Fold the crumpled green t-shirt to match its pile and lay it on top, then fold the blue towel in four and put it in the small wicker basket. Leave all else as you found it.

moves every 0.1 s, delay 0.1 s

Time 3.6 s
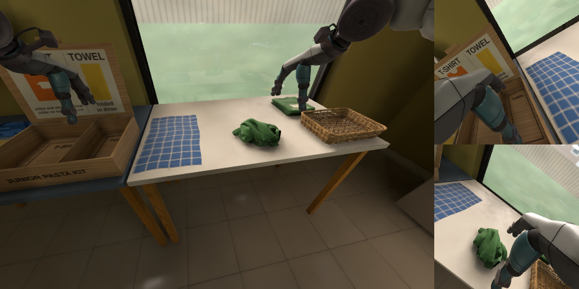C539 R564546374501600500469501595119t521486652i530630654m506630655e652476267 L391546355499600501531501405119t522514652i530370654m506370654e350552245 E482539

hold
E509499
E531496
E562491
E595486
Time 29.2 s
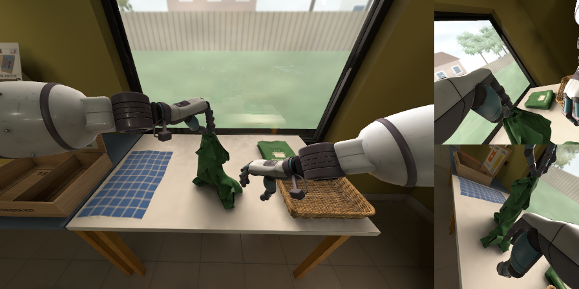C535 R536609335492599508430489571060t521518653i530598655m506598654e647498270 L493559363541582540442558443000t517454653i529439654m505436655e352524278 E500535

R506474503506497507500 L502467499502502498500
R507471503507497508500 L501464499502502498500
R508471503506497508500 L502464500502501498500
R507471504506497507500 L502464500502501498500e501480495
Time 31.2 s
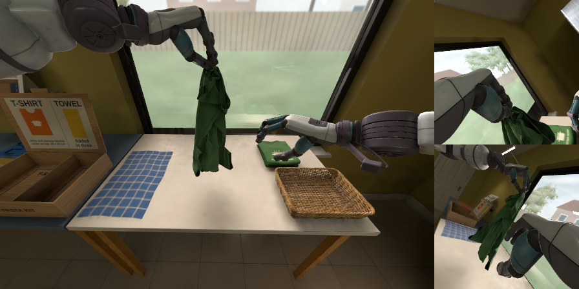C535 R544566342454582534434443548060t521518653i530598655m506598654e660494238 L496506363554571545445570455000t517454653i529439654m505436655e353500272 E500535

hold
hold
hold
hold
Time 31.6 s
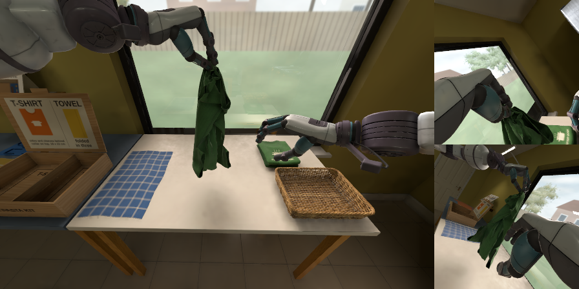C535 R544566342454582534434443548060t521518653i530598655m506598654e660494238 L496506363554571545445570455000t517454653i529439654m505436655e353500272 E500535

hold
hold
hold
hold
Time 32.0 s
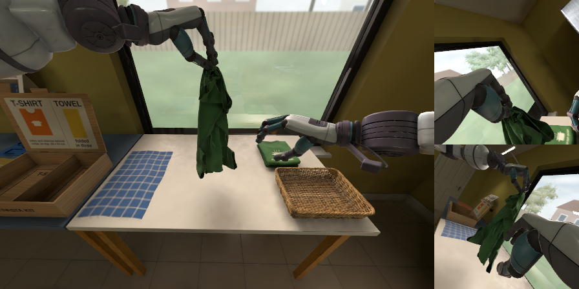C535 R544566342454582534434443548060t521518653i530598655m506598654e660494238 L496506363554571545445570455000t517454653i529439654m505436655e353500272 E500535

hold
hold
hold
hold
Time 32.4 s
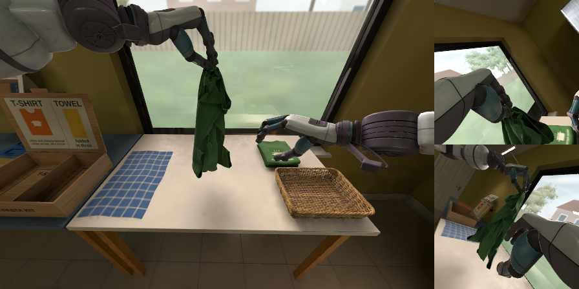C535 R544566342454582534434443548060t521518653i530598655m506598654e660494238 L496506363554571545445570455000t517454653i529439654m505436655e353500272 E500535

hold
hold
hold
hold
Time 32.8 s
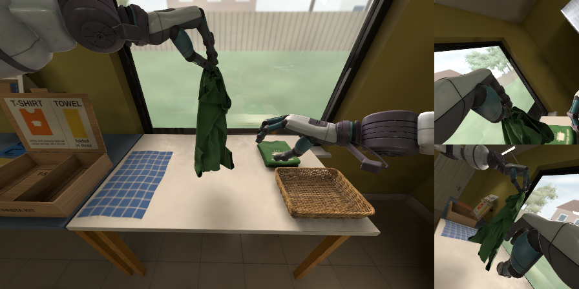C535 R544566342454582534434443548060t521518653i530598655m506598654e660494238 L496506363554571545445570455000t517454653i529439654m505436655e353500272 E500535

hold
hold
hold
hold
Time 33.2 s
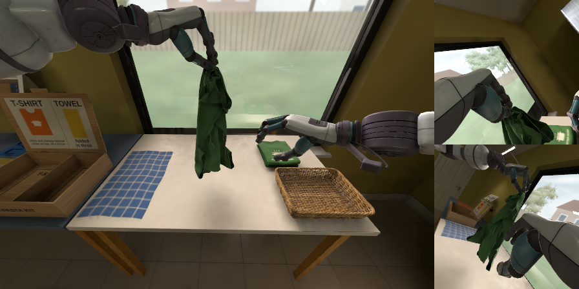C535 R544566342454582534434443548060t521518653i530598655m506598654e660494238 L496506363554571545445570455000t517454653i529439654m505436655e353500272 E500535

hold
hold
hold
hold
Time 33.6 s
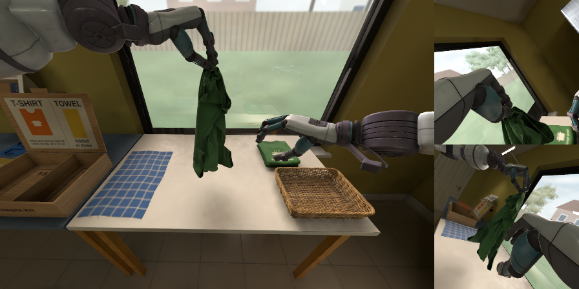C535 R544566342454582534434443548060t521518653i530598655m506598654e660494238 L496506363554571545445570455000t517454653i529439654m505436655e353500272 E500535

hold
hold
hold
hold
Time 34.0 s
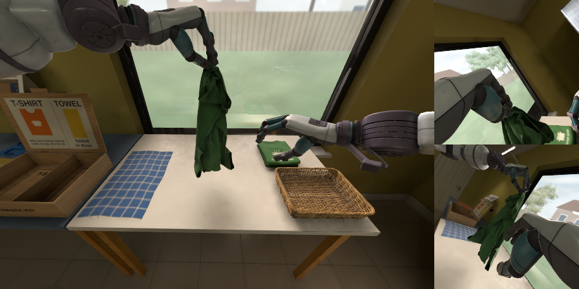C535 R544566342454582534434443548060t521518653i530598655m506598654e660494238 L496506363554571545445570455000t517454653i529439654m505436655e353500272 E500535

hold
hold
hold
hold
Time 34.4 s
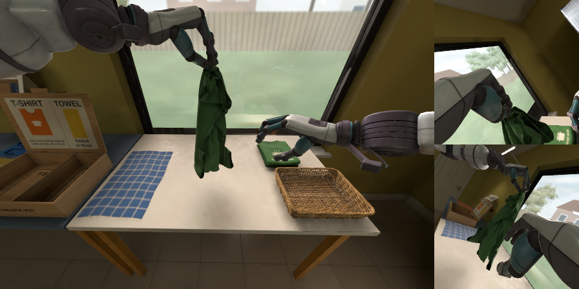C535 R544566342454582534434443548060t521518653i530598655m506598654e660494238 L496506363554571545445570455000t517454653i529439654m505436655e353500272 E500535

hold
hold
hold
hold
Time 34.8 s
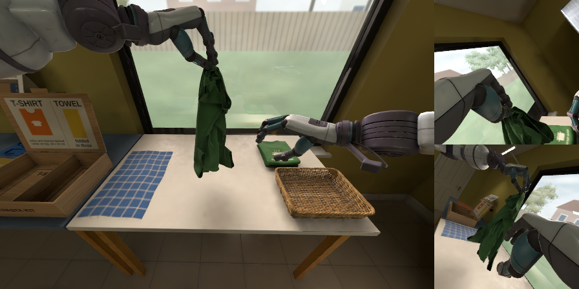C535 R544566342454582534434443548060t521518653i530598655m506598654e660494238 L496506363554571545445570455000t517454653i529439654m505436655e353500272 E500535

hold
hold
hold
hold
hold
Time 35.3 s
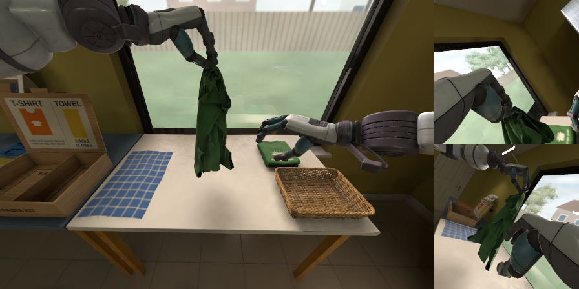C535 R544566342454582534434443548060t521518653i530598655m506598654e660494238 L496506363554571545445570455000t517454653i529439654m505436655e353500272 E500535

hold
hold
hold
hold
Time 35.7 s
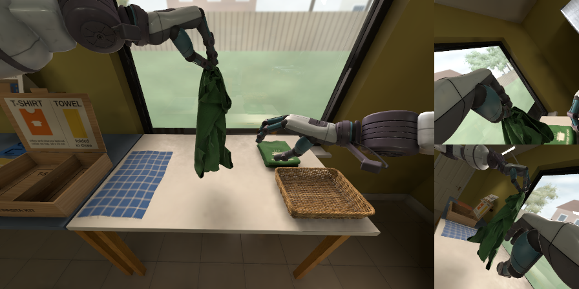C535 R544566342454582534434443548060t521518653i530598655m506598654e660494238 L496506363554571545445570455000t517454653i529439654m505436655e353500272 E500535

hold
hold
hold
hold
hold
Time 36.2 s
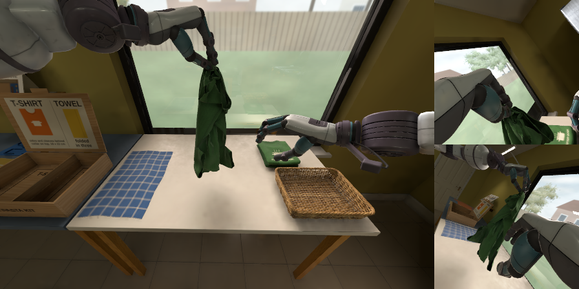C535 R544566342454582534434443548060t521518653i530598655m506598654e660494238 L496506363554571545445570455000t517454653i529439654m505436655e353500272 E500535

hold
hold
hold
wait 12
R498499502499501502500t500502500i500498500m500498500 L499500501501499500500
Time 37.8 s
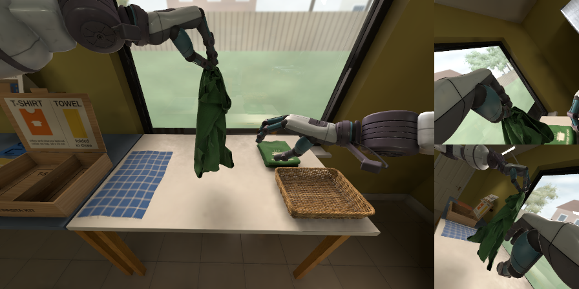C535 R544566342454582534434443548060t521518653i530598655m506598654e660494238 L496506363554571545445570455000t517454653i529439654m505436655e353500272 E500535

R495497505498501504500t500505500i500495500m500495500 L498501502501497500500
R493495508498502507500 L496503504500495500500
R491494511497503509500t500506500i500496500m500499500 L495502506500494500500
R491494512497503509500t500500499i500499500m500499500 L495502506500493500500
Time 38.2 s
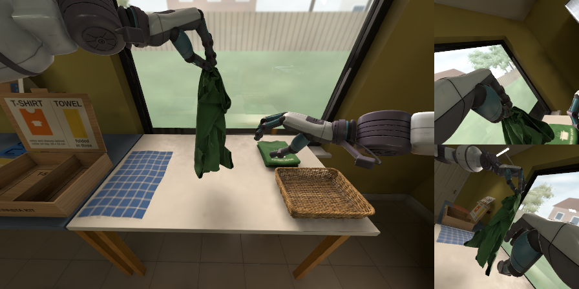C535 R541564345447579532441439552051t522523653i530593655m506594654e662501241 L494507364551571548448570452000t517454653i529439654m505436655e353503273 E500535

R490493511497503509500t500503500i500497500m500499500 L495502505500493500500
R490493511497503510500t500499500i501500500 L494503505500493500500
R491493511498503510500i500501500 L494502505500493500500
R493495509498502508500i500501500 L496501505500494500500
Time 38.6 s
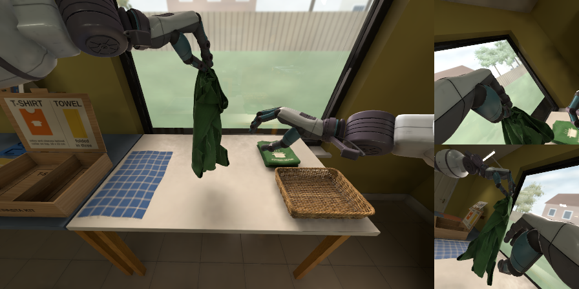C535 R536561350438572531451434557049t522524653i530593655m506593654e664515245 L492508367546571553454570446000t517454653i529439654m505436655e352506274 E500535

R495496507498502506500 L497501504500496500500
R495495506499502506500 L497501502501496500500
R496496506499501506500 L497501502501496500500
R497497505499501505500 L498501502500497500500
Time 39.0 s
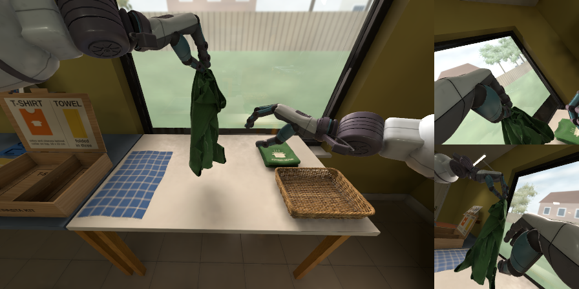C535 R533559352434569530458432560049t522523653i530593655m506593654e665523247 L490508368543571556457571444000t516454653i529439654m505436655e353507275 E500535

R496497505499501504500 L498501503500497500500
R497499504499501504500e501530503 L498501502500497500500e501501502
R497497504499501504500e501530503 L498501502500497500500e501496500
R497497504499502504500 L498501502500498500500e501496499
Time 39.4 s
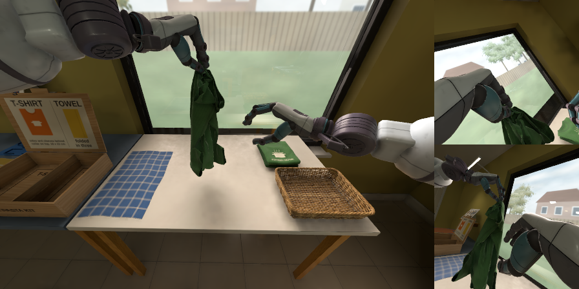C535 R531558354431565530462431562049t521523653i530593655m506593654e665532249 L489509370541571558460571442000t516454653i529439654m505436655e353508275 E500535

R497497505499502504500e499521504 L498500502500497501500e501498501
R496496506499502505500e498513505 L497500502500497501500
R495496506499501505500e498510505 L497502502500497500500
R495498505499501504500 L497502503500497500500
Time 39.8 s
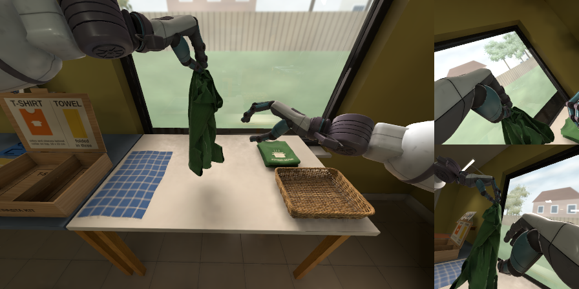C535 R529557357427561531469430565049t522523653i530593655m506593654e665542252 L488510371538571560462570440000t516454653i529439654m505436655e353507276 E500535

R496498505499501504500 L498501503500496500500
R496498504498501504500 L498502502500497500500
R496498504499502504500 L498500502500497500500
R495498505499502504500 L498500502500497500500
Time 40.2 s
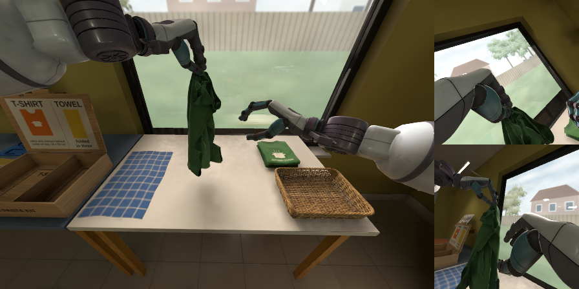C535 R527556359425558530473431567049t521523653i530593655m506593654e663543254 L487510372535571561465570438000t516454653i529439654m505436655e354508277 E500535

R494497506499502505500 L497500503500496500500
R493496508498502507500 L496501504500495500500
R491495509497503509500 L495502505501494500500
R490495510497503510500 L495502506501493501500
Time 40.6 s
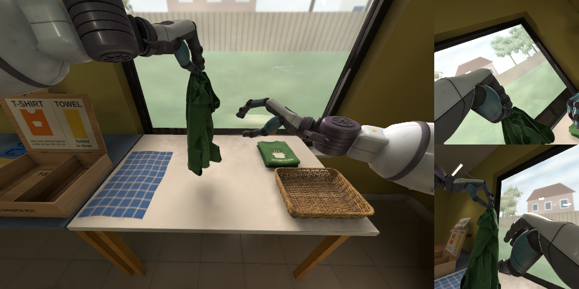C535 R525554362421553531480430569049t522523653i530593655m506593654e662544257 L485511374532571563469571436000t516454653i529439654m505435655e354508278 E500535

R489494511497503510500 L495502506500493500500
R489493511497503509500 L495502505500493500500
R489494511497503509500 L495502505500493500500
R489494511497503509500 L495502506500493500500
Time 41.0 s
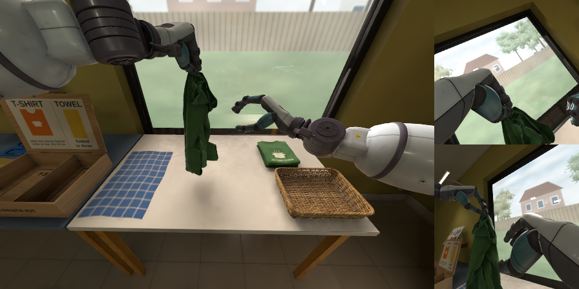C535 R520551367415543532493432573049t522523653i530593655m506593654e659545263 L483512376525571566475571434000t516454653i529439654m505435655e356508279 E500535

R490494511497503509500 L495503506500493501500
R489495511497503509500 L495503506500492501500
R489494511497503509500 L495502506500492500500
R489494511496503509500 L495502506500493500500e506494504
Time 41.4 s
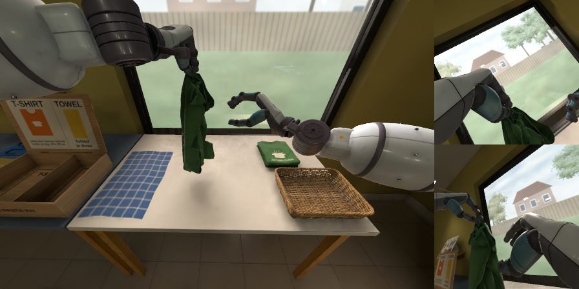C535 R515548372412532534505435576049t522523653i530593655m506593654e656546270 L480513379517571568482571431000t516454653i529439654m505435655e358508282 E500535

R489494511496504509500e489500517 L494502506500493500500
R489494510497504509500e490498516 L495501505500493500500
R489493510497503509500e490500515 L496501505500493501500
R491496509497503507500 L497502504500494501500
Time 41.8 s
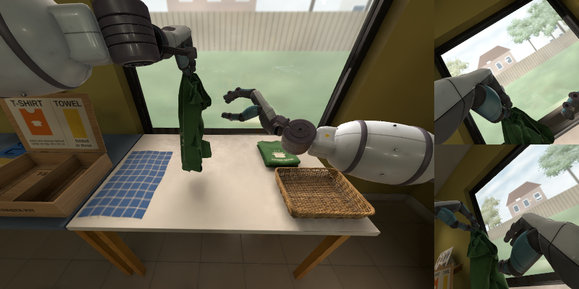C535 R510543377409521537519441579049t522523653i530593655m506593654e650546278 L477513382509571570491570430000t516454653i529439654m505435655e361505285 E500535

R494497506498502504500 L498502503
R497498502 L498500502501498500500
L499499500
hold
